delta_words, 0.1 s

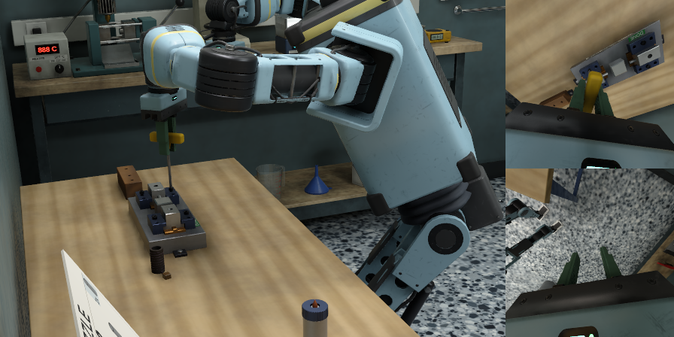R -89 423 1993, 0 100 1, -80 0 61, 39. L -194 436 1449, 0 100 0, -39 0 -92, 18. Base. Camera 587, -1 32 95, 100 4 0

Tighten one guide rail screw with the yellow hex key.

R right 0 L up 7 ccw 4 close 5 B500500500
